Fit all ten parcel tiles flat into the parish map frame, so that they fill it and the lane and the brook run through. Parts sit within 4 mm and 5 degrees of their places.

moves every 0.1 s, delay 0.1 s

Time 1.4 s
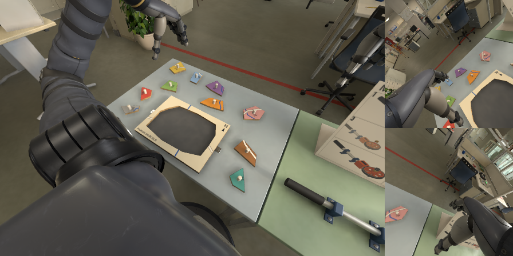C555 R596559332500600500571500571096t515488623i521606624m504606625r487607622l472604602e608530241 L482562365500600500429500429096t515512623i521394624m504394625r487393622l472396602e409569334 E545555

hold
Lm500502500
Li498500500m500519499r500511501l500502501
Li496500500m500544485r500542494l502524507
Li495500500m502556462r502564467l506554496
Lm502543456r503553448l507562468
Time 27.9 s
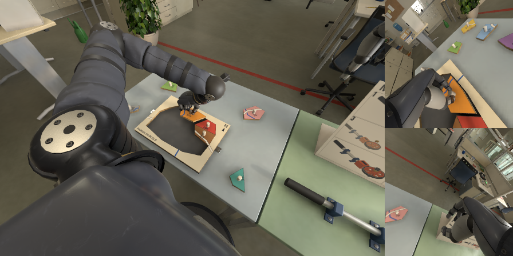C555 R596559332500600500571500571012t515528624i516566626m506543574r490540566l479539560e607530241 L498628359500600500575500434002t515464625i516439625m506456566r490459559l479459553e443553354 E545555

hold
hold
L501500498500500499500
L501501498500499498500
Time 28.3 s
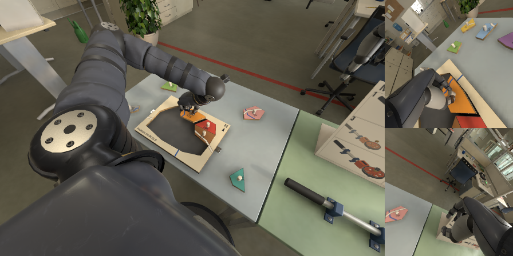C555 R596559332500600500571500571012t515528624i516566626m506543574r490540566l479539560e607530241 L498628359500600500575500434002t515464625i516439625m506456566r490459559l479459553e443553354 E545555

L500502498
L500503499500500499500
L500504499
L500505500
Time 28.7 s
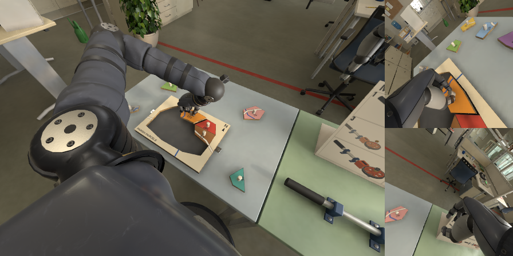C555 R596559332500600500571500571012t515528624i516566626m506543574r490540566l479539560e607530241 L498629358502600500575499434002t515464625i516439625m506456566r490459559l479459553e443553354 E545555

L500506500
L501506500
L502504500
L504503500t501496498i500504499
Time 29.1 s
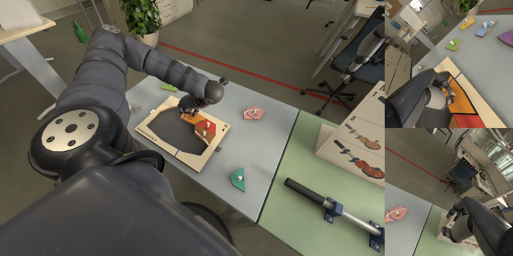C555 R596559332500600500571500571012t515528624i516566626m506543574r490540566l479539560e608530241 L498632358502600500575499434002t515464625i516439625m506456566r490459559l479459553e444554354 E545555

L503501500t500499500i500501500
Lt500501500i500499500
L500499500t500502500i500498500
Lt500503500i500497500
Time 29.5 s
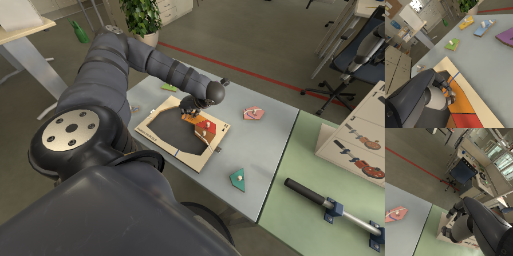C555 R596559332500600500571500571012t515528624i516566626m506543574r490540566l479539560e608530241 L499632358502600500575499434004t515465625i516438625m506456566r490459559l479459553e445555354 E545555

Lt500504500i500496500
Lt500507500i500496500m500500502r500500502l500501502
Li499499500m500499504r500500503
Lr500500504l501502503
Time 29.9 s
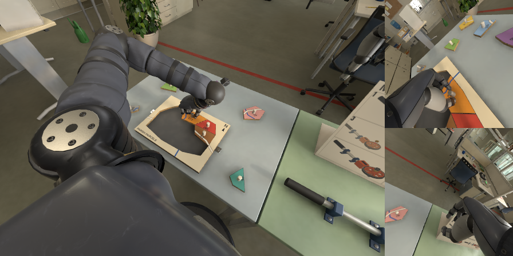C555 R596559332500600500571500571012t515528624i516566626m506543574r490540566l479539560e607530241 L499632358502600500575499434012t515471625i516433625m507456568r490459561l478460555e445555354 E545555

L500499500m500499503r500499503l501502503
L500495500m500500502r500500502l500501504
L500491500m500500502r500500502l500500502
L498486503500503500500
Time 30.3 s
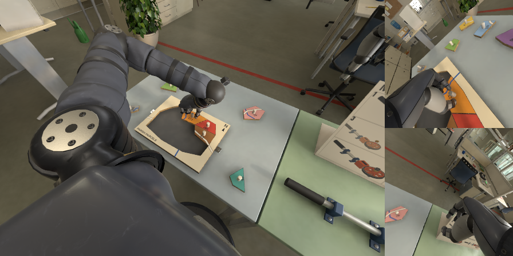C555 R596559332500600500571500571012t515528624i516566626m506543574r490540566l479539560e607530241 L499630358502600500575499434013t515473625i515434626m507455571r490459564l478461559e444554354 E545555

L495483509500507500500m500500502l500500501
L491485517500513500500r500501501
L486490525500519500500
L482495534501526500500m500501501r500501501
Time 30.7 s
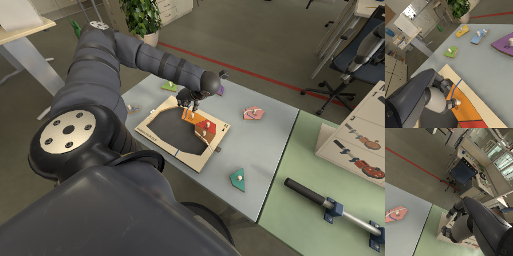C555 R596559332500600500571500571012t515528624i516566626m506543574r490540566l479539560e607530241 L495624365502600499562498421013t515473625i515434626m507455573r490459565l478461560e434552351 E545555

L478498541501532500500
L475499547501537500500
L473500550501540500500m499500501
L473500550501540500500
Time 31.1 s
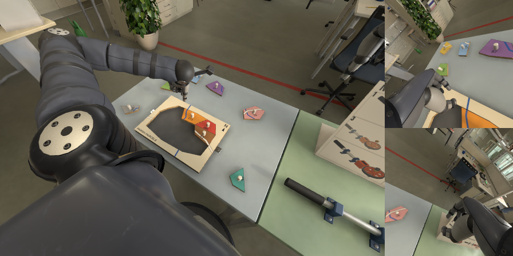C555 R596559332500600500571500571012t515528624i516566626m506543574r490540566l479539560e608530241 L485624384501600499514499401012t515473625i515434625m507456574r490460566l478461560e413552339 E545555

L474500548501538500500
L476499544501534500500
L479499539501530499500
L482500535501527499500
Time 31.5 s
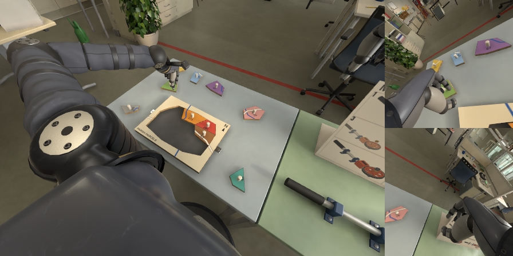C555 R596559332500600500571500571012t515528624i516566626m506543574r490540566l479539560e608530241 L475624403499600499464498407013t515473625i515434626m506456574r490460566l478461560e405553332 E545555

L483501532501524499500
L486502527501520499500
L491503519501514500500
L495504511501509500500
